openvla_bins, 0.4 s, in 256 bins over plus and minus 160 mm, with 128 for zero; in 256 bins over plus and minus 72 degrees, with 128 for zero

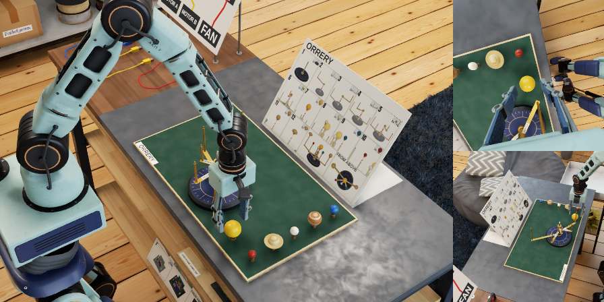R 13 165 1521, 0 74 68, -83 37 -41, 60. Base. Camera 1242, 1 -74 -68

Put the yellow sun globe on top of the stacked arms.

130 142 142 128 128 128 110 128 128 128
